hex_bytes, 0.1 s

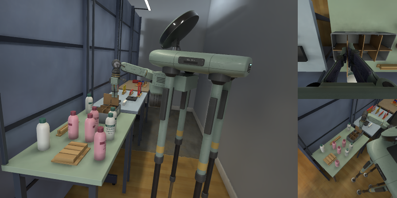R -238 349 1366, 0 100 0, -10 0 -99, 2. Base. Camera 517, 2 25 97, 100 -9 0

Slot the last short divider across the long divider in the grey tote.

7FC7FF839800800800FFF800800800
